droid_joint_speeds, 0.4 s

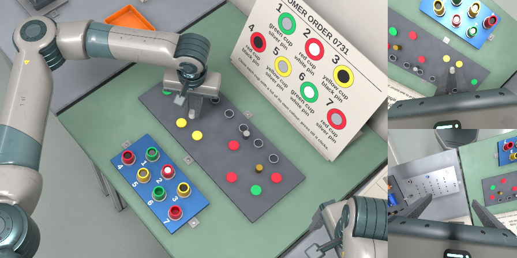R joints 103 6 -84 69 -81 101 -115, 662 38 216, 0 0 -100, 0 100 0, 128. L joints 91 76 -85 106 91 -95 93, 521 511 82, 1 1 -100, -89 45 0, 17. Torso joints 622. Camera 323 -109 1267, 14 43 -89, 96 -30 1

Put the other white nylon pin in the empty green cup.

[0.00, 0.00, 0.00, 0.00, 0.00, 0.00, 0.00, 0.00, -0.04, 0.03, 0.07, 0.71, 0.07, 0.00, 0.69, 0.92, 0.000]
